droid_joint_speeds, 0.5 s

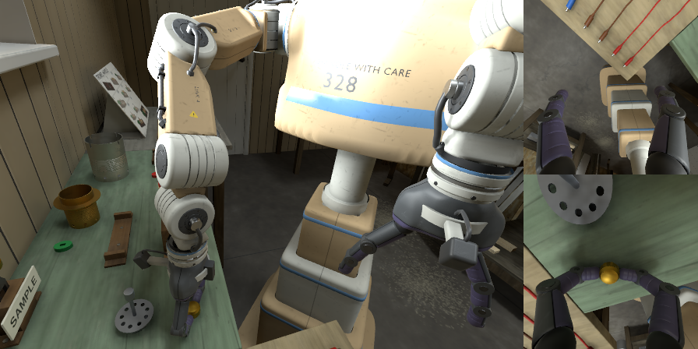R joints 84 5 -127 60 -53 12 -49, 451 -179 -3, 0 0 -100, -94 -34 0, 23, tips 0 -22 129, 0 18 129. L joints 106 10 -105 92 -77 14 -98, 392 118 189, 0 0 -100, 0 -100 0, 126, tips 0 75 146, 0 -74 147. Torso joints 550. Base. Camera 674 32 454, -80 -35 -48, -44 89 8

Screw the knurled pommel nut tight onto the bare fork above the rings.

[0.17, 0.11, 0.02, 0.28, -0.04, -0.02, -0.10, 0.94, 0.000, 0.002, 0.000, 0.000, 0.000, 0.000, 0.00, 0.00, 0.00, 0.00, 0.00, 0.00, 0.00, 0.00, 0.000, 0.000, 0.000, 0.000, 0.000, 0.000, 0.000, 0.000, 0.000, 0.000]
